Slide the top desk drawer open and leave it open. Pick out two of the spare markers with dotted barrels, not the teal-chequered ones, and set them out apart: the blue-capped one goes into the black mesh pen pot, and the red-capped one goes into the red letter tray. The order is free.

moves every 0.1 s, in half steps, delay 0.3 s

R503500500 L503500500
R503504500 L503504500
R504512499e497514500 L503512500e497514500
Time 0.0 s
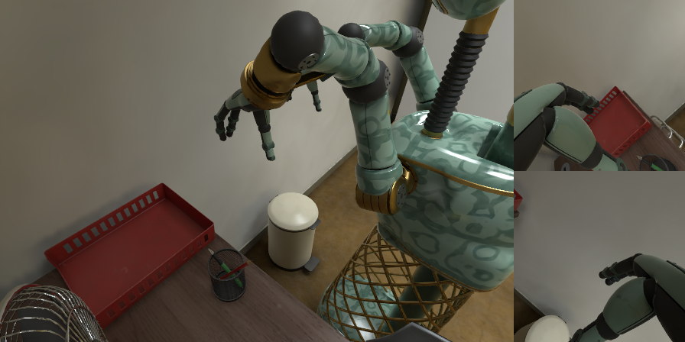C540 R527586429500600500427500568081t513490603i518589604m503590605e593554441 L493565350500600500573500432081t513510603i518411604m503411605e542546364

R506524500e497528500 L504524502e497528500
R504536502e497540500 L504534502e497538500
R503544500e497542500 L503544500e497542503
R503550500e496544501 L504550499e497542506
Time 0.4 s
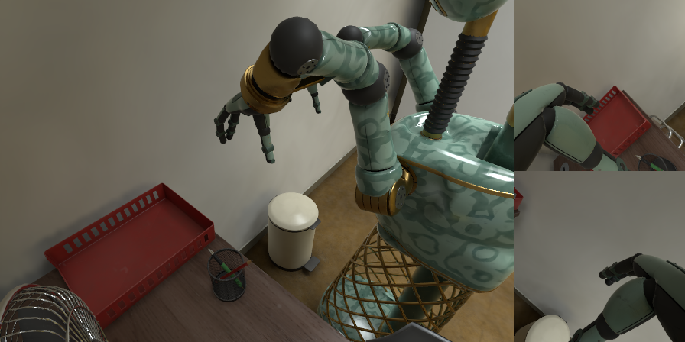C540 R527589429500600500427500568081t513490603i518589604m503590605e593556441 L493568350500600500573500432081t513510603i518411604m503411605e542548364

R503546500e496542501 L504546499e497542503
R503540500e497542500 L503540500e497542500
R504540499e497542500 L503538500e497542500
R504540499e497542500 L503540500e497542500
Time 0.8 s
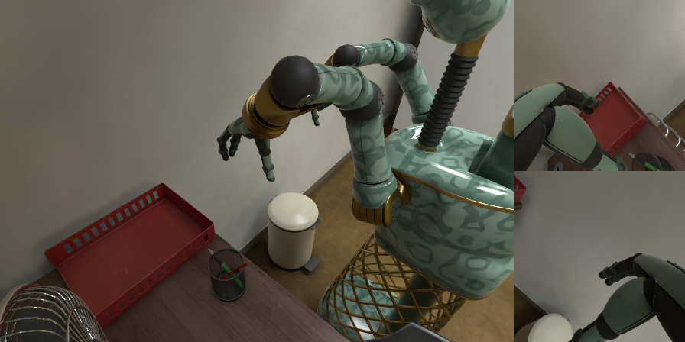C540 R527600429500600500427500568081t513490603i518589604m503590605e593565441 L493578350500600500573500432081t513510603i518411604m503411605e542557365

R503542500e497542500 L503540500e496542501
R503538500e496542498 L504538502e497542500
R503538500e496542498 L503538500e497542500
R503540500e497542500 L504538499e497542500
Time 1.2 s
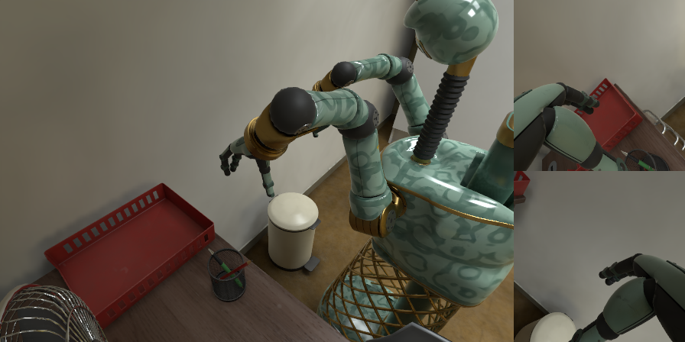C540 R527609429500600500427500568081t513490603i518589604m503590605e593574441 L493587350500600500573500432081t513510603i518411604m503411605e542566365

R503542500e497542500 L504540499e497542500
R504538502e497542500 L503540500e497542500
R504540502e497542500 L503540500e497542500
R503540500e496542498 L503538500e497542500
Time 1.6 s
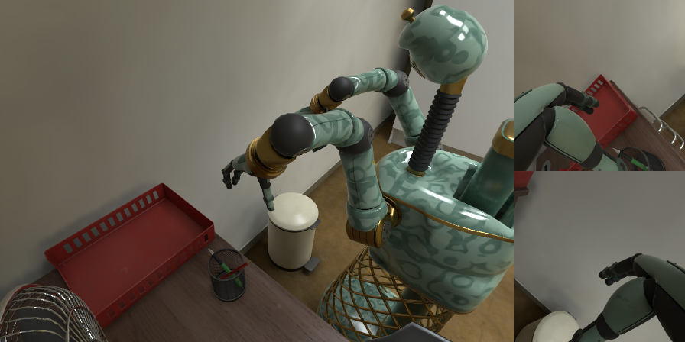C540 R527617429500600500427500568081t513490603i518589604m503590605e593583441 L493596350500600500573500432081t513510603i518411604m503411605e542575365

R503538500e496542498 L503536500e497542500
R503532500e497540497 L503532500e496540496
R503522500e497534494 L503522500e495534494
Re496518496 Le496518496
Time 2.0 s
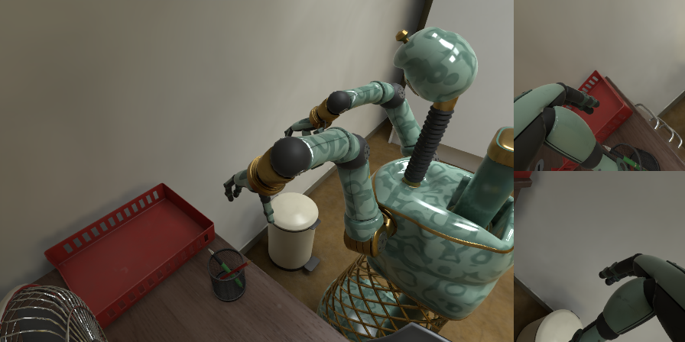C540 R527626429500600500427500568081t513490603i518589604m503590605e593592441 L493604350500600500573500432081t513510603i518411604m503411605e542584365

R504502499
hold
hold
L503502500
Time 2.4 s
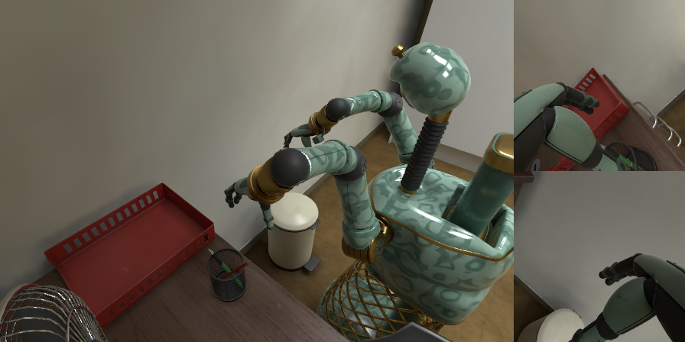C540 R527629429500600500427500568081t513490603i518589604m503590605e593596441 L493607350500600500573500432081t513510603i518411604m503411605e542588364

R504502502 L501504501t500497501i500503501m500503500
R518500514500508500500 L494518511503500503500t500489501i500511501m500512500
R533500530500516500500 L485536525505502506500t500488501i500511501m500512500
R553500549500522500500 L474554540512502510500t500487500i500512500m500512500
R571500566500526500500 L465566554519502515500t500490500i500510500m500512500
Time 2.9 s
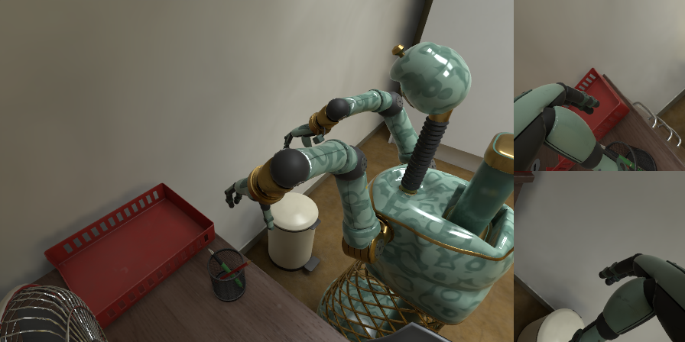C540 R528629429500600500427500569081t513490603i518589604m503590605e594596441 L492608350500600500573500432081t513509604i518412605m503412605e542588365

R579500574500526500500 L463572561522500518500t500489500i500511500m500512500
R581500575500526500500 L464574565523498519500t500494500i500510500m500511500
R581500575501528499500 L464574568524498521500t500495500i500504500m500505500
R581500575501528499500 L466574569524496521500t500496500i500504500m500503500
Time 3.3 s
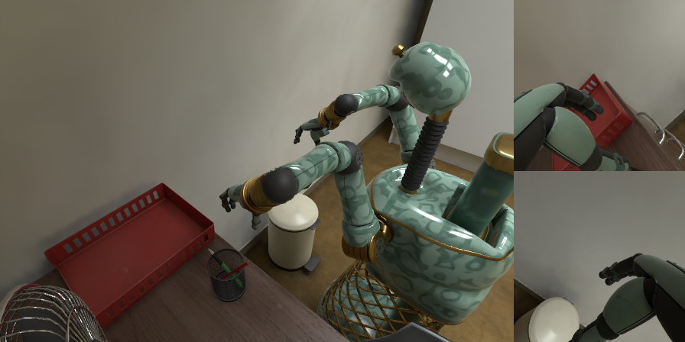C540 R540629441500600500440500580081t513490603i518589604m503590605e606594450 L485621360492599511572514432054t513494605i518428606m504428605e542591374

R581500575501526499500 L467574568522492521500
R581500577501526499500 L468574569520490522500t500499500
R579500574501528499500 L471576569520484522500t500491499i500507499m500504499
R573500569501528499500 L473578565517480522500t500498500i500502500m500501500e482538543
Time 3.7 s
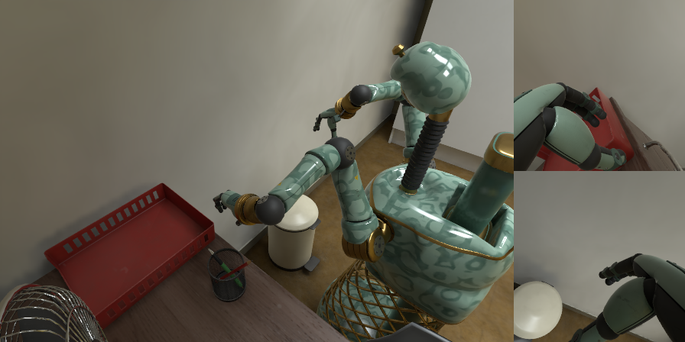C540 R557629458499600500457500591081t513490603i518589604m503590605e621597458 L476637376476593528570536438040t513488605i518435606m504435605e540595381

R556500552501522499500 L476574557515474522500i500499500e487536536
R537500531501516499500 L482570546512470522500m500498500e490536534
R518498514501510499500 L490564534509468519500m500499500e491538535
L496558522506466516500t500501500e494540535
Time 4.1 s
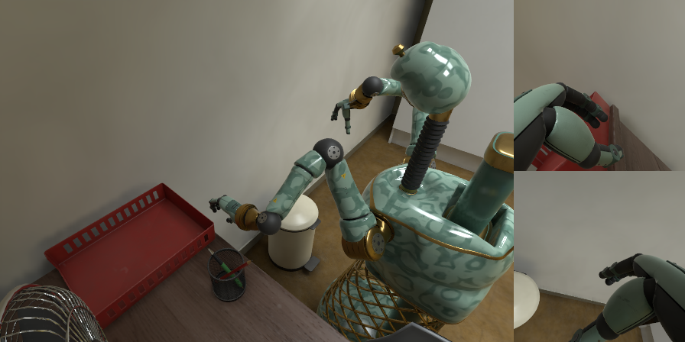C540 R573629473499600500476500597081t513490603i518589604m503590605e632602463 L469654391458584535569555453031t513483604i518440605m504438605e537602390

R500500497 L504554510505466514500e497538530
R500502497500500500500 L513550502505464514500e497536524
L522542494504464513500e496530520
L526538487504464510500e494524514
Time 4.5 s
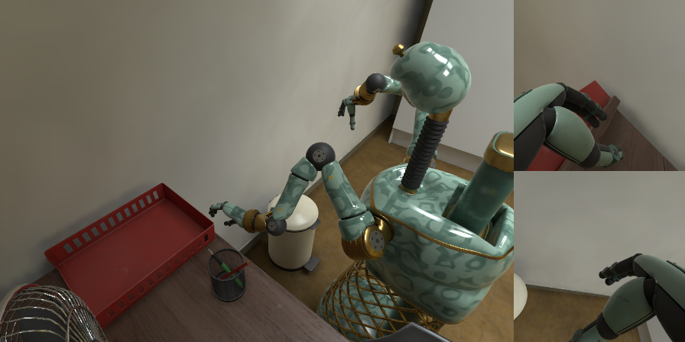C540 R576629476500600500482500598081t513490603i518589604m503590605e633603463 L466667397439575526570566474035t513485605i518437605m504437605e536610397

L528536480501462510500e488524508
L527534476500462508500e483526505
R500498497 L513536475498468507500e467532500
L494542476497474506500e452540492
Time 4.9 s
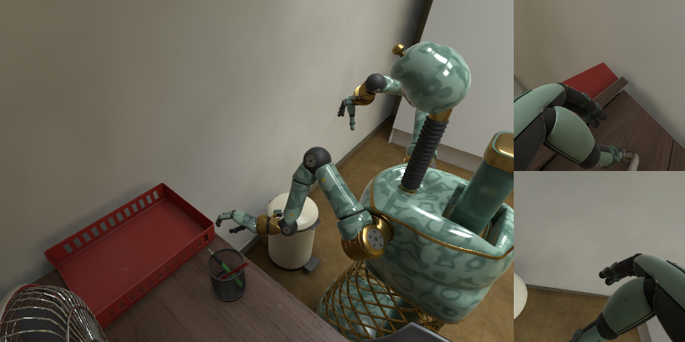C540 R576629476500600500482500598081t513490603i518589604m503590605e633603463 L471677396428569510568573494036t513485605i518437605m504436605e535616400

L473544479497484503500e450544486
L458542484499494501500e458544487
L461534490
L469526493
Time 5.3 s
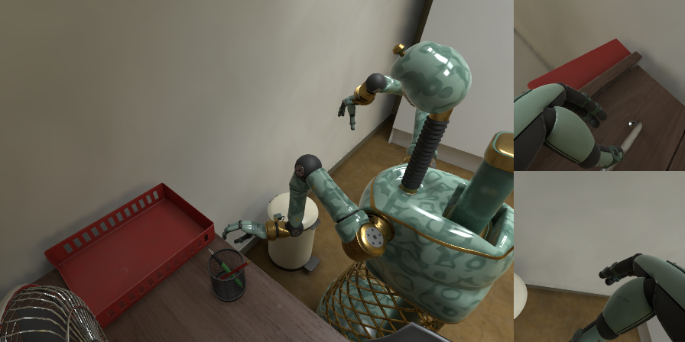C540 R576629477500600500482500598081t513490603i518589604m503590605e633603463 L472685390424565492564576507036t513485605i518437605m504436605e526624399

L482514495
hold
hold
hold
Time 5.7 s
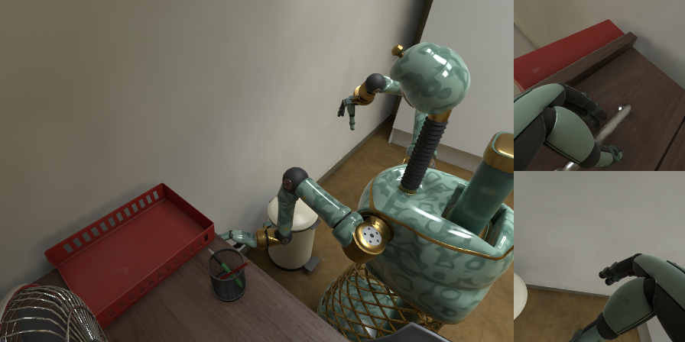C540 R576629476500600500482500598081t513490603i518589604m503590605e633603463 L464692388424564490564577508036t513485605i518437605m504436605e521630397

hold
hold
R502500496
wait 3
Lt500494500i500506500m500505500
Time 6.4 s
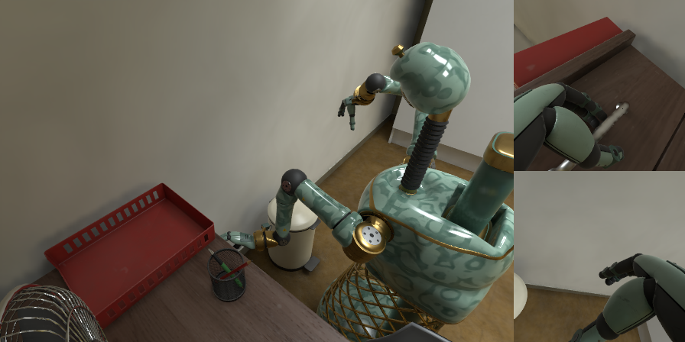C540 R576629476500600500482500598081t513490603i518589604m503590605e633603463 L464692388424564491564576508036t513485605i518437605m504436605e521630397

hold
Li500506500m500505500
Lt500495500i500506500m500505500
Lt500495500i500506500m500505500
Li500506500m500505500
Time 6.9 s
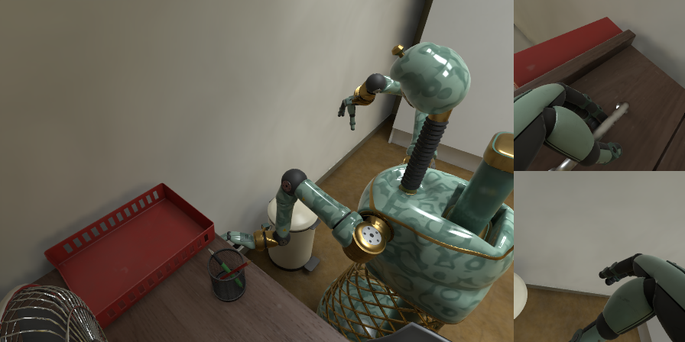C540 R576629476500600500482500598081t513490603i518589604m503590605e633603463 L464692388424564491564576508026t513480605i518442606m504441605e521630397

Lt500496500i500501500m500505500
Lt500495500i500500499m500505500
Lt500495500m500505500
Lt500495500m500505500
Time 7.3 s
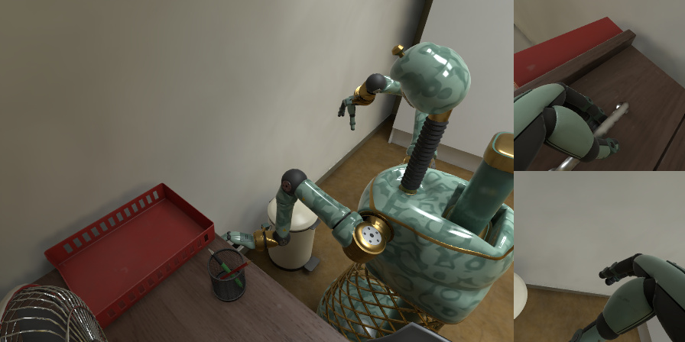C540 R576629476500600500482500598081t513490603i518589604m503590605e633603463 L464692388424564491564577508016t513475605i518446606m504447605e521630397

Lt500495500m500505500
Lt500495500m500505500
Lt500495500m500505500
Lm500501500
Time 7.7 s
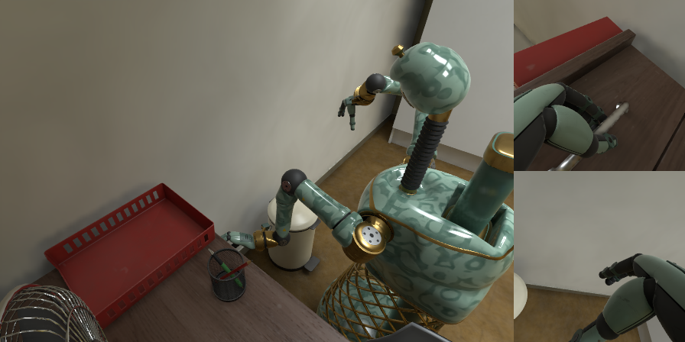C540 R576629476500600500482500598081t513490603i518589604m503590605e633603463 L464692388424564491564576508008t513470605i518445605m504453605e521630397

L500500500t501488495i500508498m500503498
Lt502477488i499516495m500506496
Lt504469481i499522491m501509494
Lt504469480i499523490m501508495
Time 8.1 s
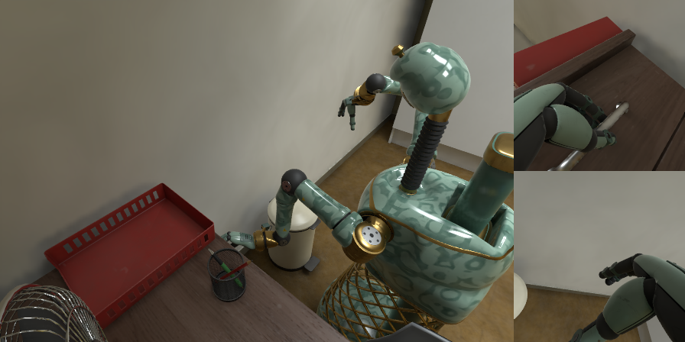C540 R576629476500600500482500598081t513490603i518589604m503590605e633603463 L464692388424564491564576508003t513466605i518445605m504456605e521630397

L507492505t503471481i500521490m500506496
L518490516503500500500
L530490533506502497500
L546488550506504495500t503473481
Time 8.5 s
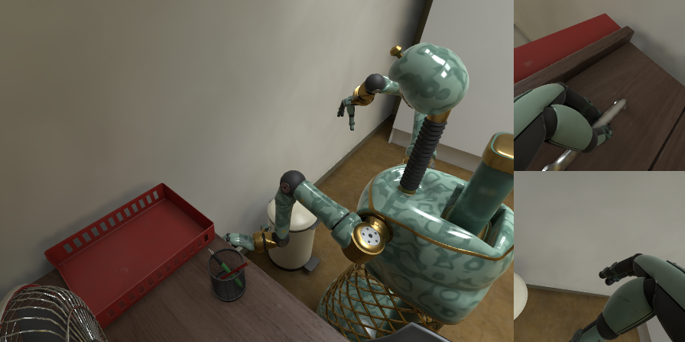C540 R575629476500600500482500598081t513490603i518589604m503590605e633603463 L463694387425565490564576508000t516460602i518451604m505463600e521631397

L559488565507504493500m500501500e519480509
L567488574509504492500e515478505
R504502502 L567488577512504492500e515480505
L567488577513504491500e510486502
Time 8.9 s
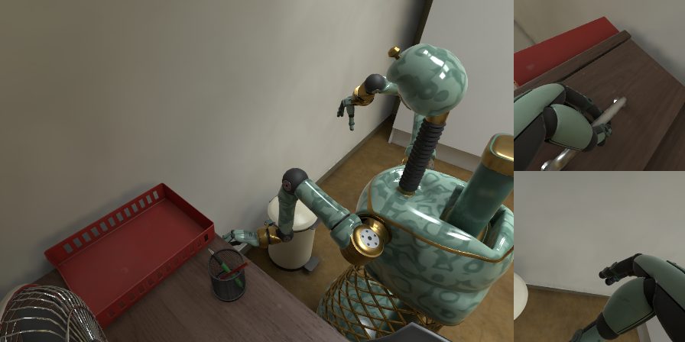C540 R576628476500600500482500598081t513490603i518589604m503590605e634603463 L470694395428569493568573512000t515458601i518450604m504466599e525628399

L567488574512502489500e511488503
L566488575512502489500e519490509
L567490574513504491500e512498508
L569488575513504491500e510504508
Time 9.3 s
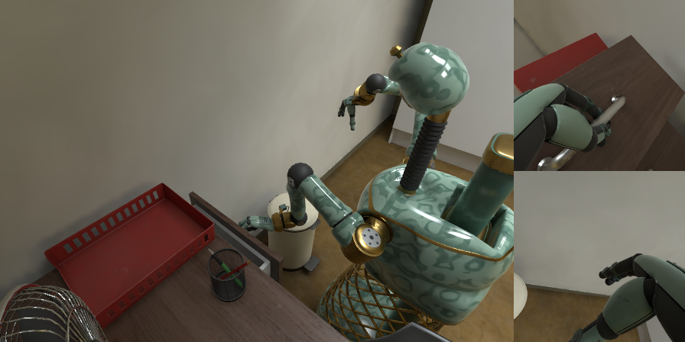C540 R576629476500600500482500598081t513490603i518589604m503590605e634603463 L484694409433574499573566518000t515458601i518450604m504466599e527626400

L567488577512504489500
L569490575512504489500e521508514
L569490575513504491500e516514512
L567490574512504489500e522516515
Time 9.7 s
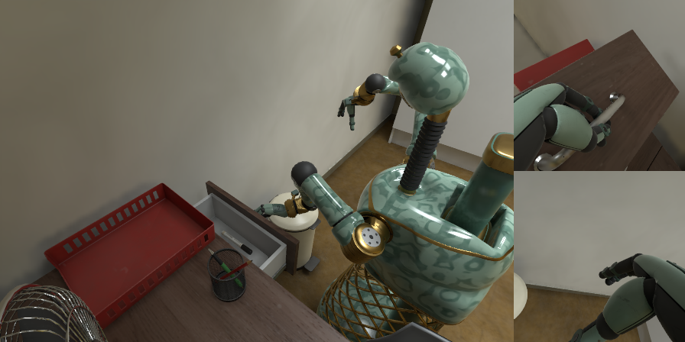C540 R576629476500600500482500598081t513490603i518589604m503590605e634603463 L497695424439579505578558524000t514457601i518450604m504466599e531627403

L565490571512504489500
L558490564510504491500e523516514
L547490555510504493500t504475483i499522489m500502499e515522511
L534490540507504496500
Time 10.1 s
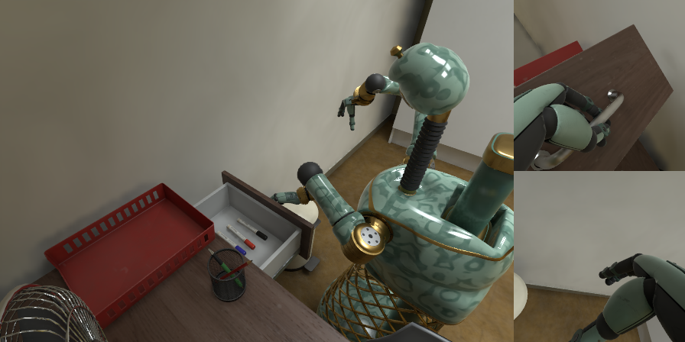C540 R576629476500600500482500598081t513490603i518589604m503590605e633603463 L510695438446583513582549529000t514457600i518449604m504466599e536631407

L523490528
L512490516501502499500
L508490509
hold
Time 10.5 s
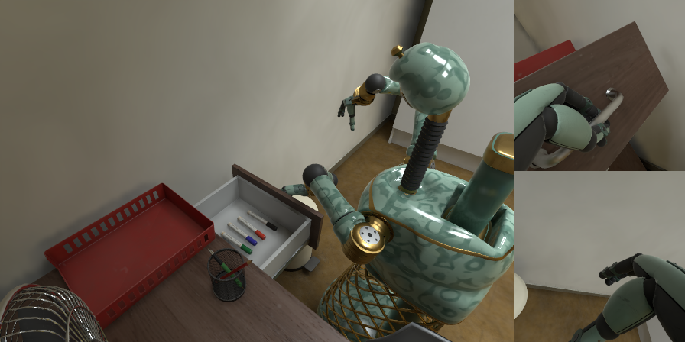C540 R576629476500600500482500598081t513490603i518589604m503590605e633603463 L517695446449584517584545530000t514456600i516450604m505466600e539635408

hold
Lt502485492i500512496m500501500
L505488506t500499499i500501500m500501500
Lt500501500i500499500m500499500
L507486507t499502500i500498500m500497500
Lt499503500i500497500m501496500
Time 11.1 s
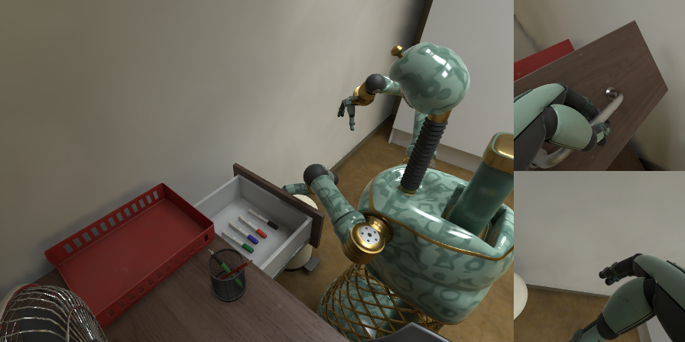C540 R576629476500600500482500598081t513490603i518589604m503590605e633603463 L517695446450585517584544530000t515457601i517449604m505465600e539635408

L507488505t499511501i500494500m502487502
Lt498516503i501493500m501484503
L507488502t497515503i501493500m499482503
L510474499t498511502i501496499m499483502
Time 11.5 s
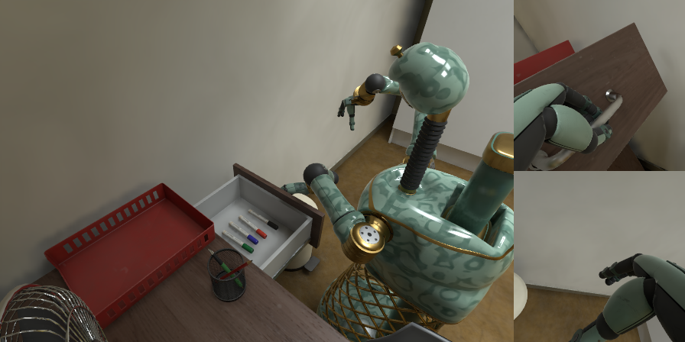C540 R576629476500600500482500598081t513490603i518589604m503590605e633603463 L518694447450585517585544530000t515461601i517442605m506460601e539634408

L511458498m497487501
L507438505500498494500i501501500m497492501
L498420510502496487500i500504501m498502501
L482414513504494483500t500501501i500507501m500506501
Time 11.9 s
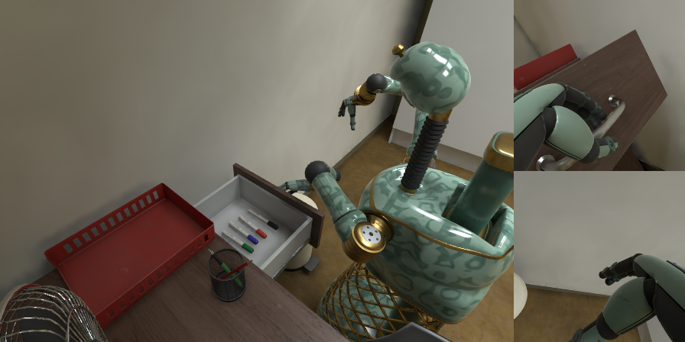C540 R576629476500600500482500598081t513490603i518589604m503590605e633603463 L520688447449584518585544530027t513476604i518435605m505439604e539631408

L467416511502490479500i500508500m501507500
L448426496500484479500i500505500
L433440480497480479500
L424460464497476479500m500501500
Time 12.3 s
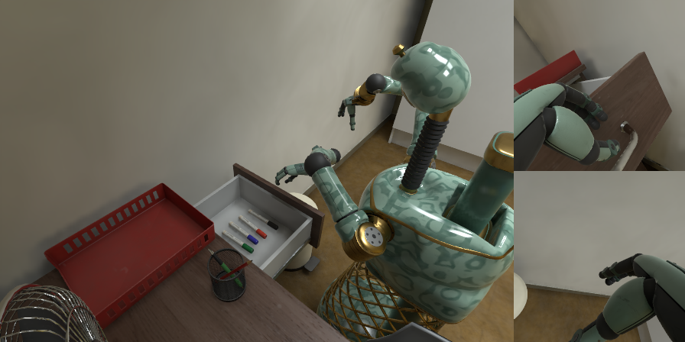C540 R576629476500600500482500598081t513490603i518589604m503590605e633602463 L517671450460590516588533535024t513478605i518441606m503441606e536620403

L417480454497474479500e466492474
L415502448495474480500
L416520446495476480500
L422538447495478480500
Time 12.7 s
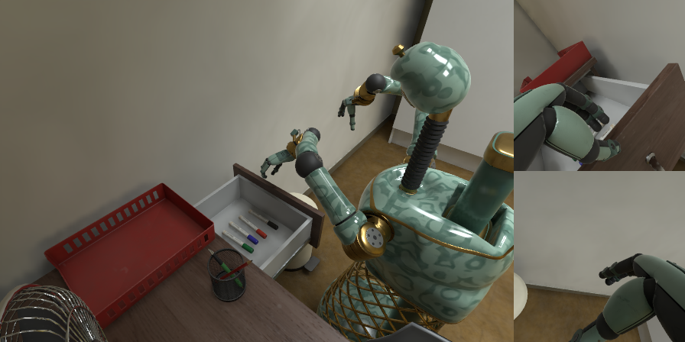C540 R576629476500600500482500598081t513490603i518589604m503590605e633602463 L501662443474596508585519550022t513478605i518443605m503443605e528616396

L427550447495478483500
L436558447496480484500
L443564449498482486500
L454570455498486489500
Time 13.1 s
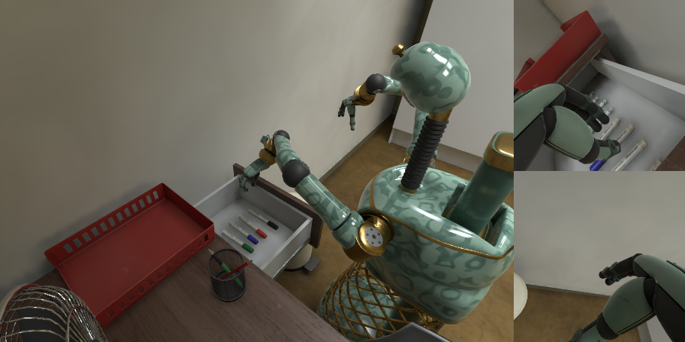C540 R576629476500600500482500598081t513490603i518589604m503590605e633603463 L484669432488599501577508563022t513478605i518443605m503443605e519621391

L465570464498490491500
L481556476499494496500
L494540487
L499520493500498500500
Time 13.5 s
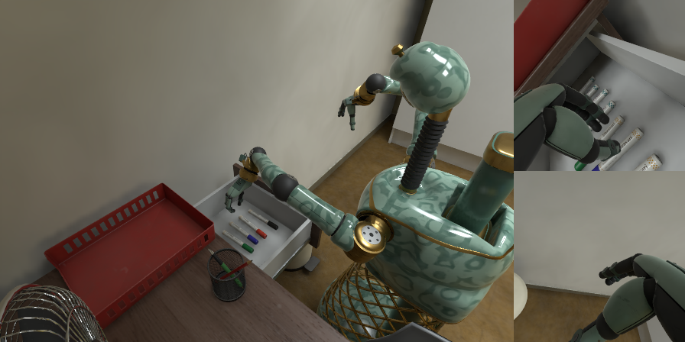C540 R576629476500600500482500598081t513490603i518589604m503590605e633603463 L473684423498600499570502572022t513478605i518443605m503443605e514631389

L502506496
hold
hold
hold
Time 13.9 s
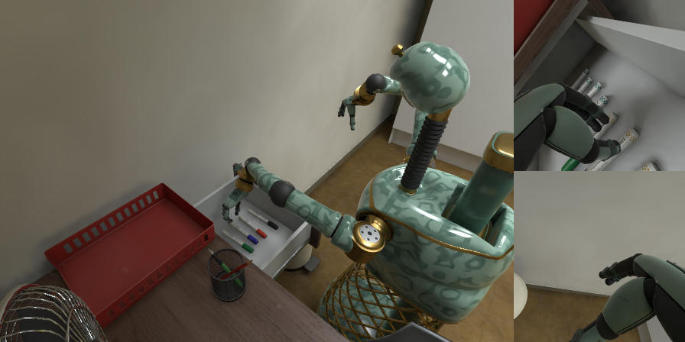C540 R576629476500600500482500598081t513490603i518589604m503590605e633603463 L472690421499600498568502573022t513478605i518443605m503443605e513634389

hold
L503498494
L505498493
hold
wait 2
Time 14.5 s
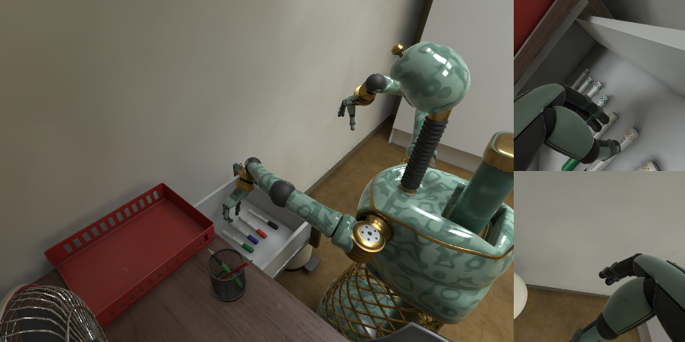C540 R576629476500600500482500598081t513490603i518589604m503590605e633603463 L472690421499600498569502573022t513478605i518443605m503443605e513634389

L499518496499500501500
L496534493498498504500
L496540493498498504500
L497538494
L499532496499500501500
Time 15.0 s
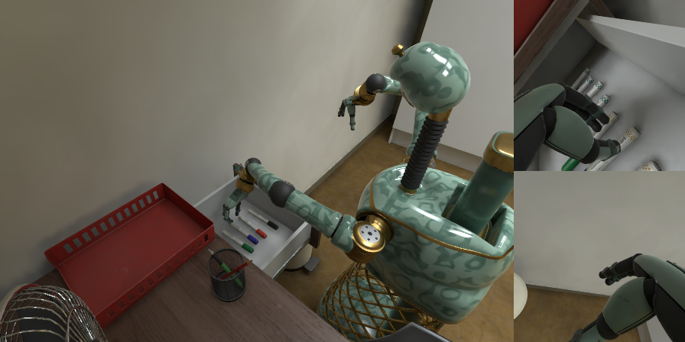C540 R576629476500600500482500598081t513490603i518589604m503590605e633603463 L472692421498600497568503573022t513478605i518443605m503443605e513636390

L500526494
L502514496
hold
hold
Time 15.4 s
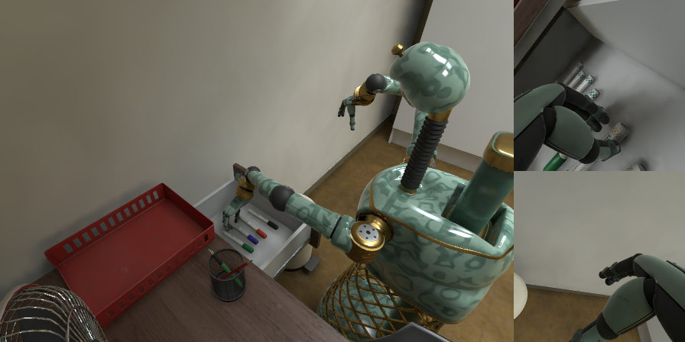C540 R576629476500600500482500598081t513490603i518589604m503590605e633603463 L471700420497600496568505573022t513478605i518443605m503443605e514641391

hold
Lt500494500i500506500m500505500
hold
Lt500494500i500506500m500505500
Lt500496500i500504500m500506500
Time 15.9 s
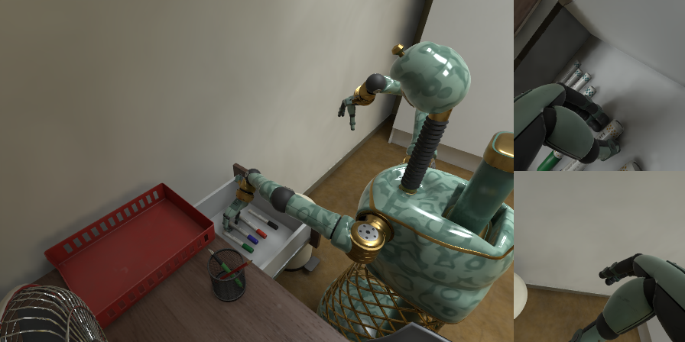C540 R576629476500600500482500598081t513490603i518589604m503590605e633603463 L471701420497600496568505573021t512477605i518444606m503444605e514642391

Lt500497499i500502499m500501499
Lt501490497i499506498m500502499
Lt502483494i499510496m500504497
Lt502478492i499513495m500506497
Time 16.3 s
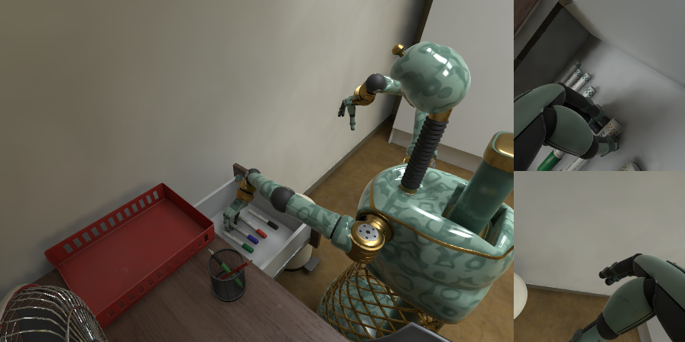C540 R576629476500600500482500598081t513490603i518589604m503590605e633603463 L471701420496600496568505573013t513474605i518448606m503449606e514642391

L502492496t502480492
L502476496501498501500i499513495
L503460494501494507500
L506450492498488515500m501507498
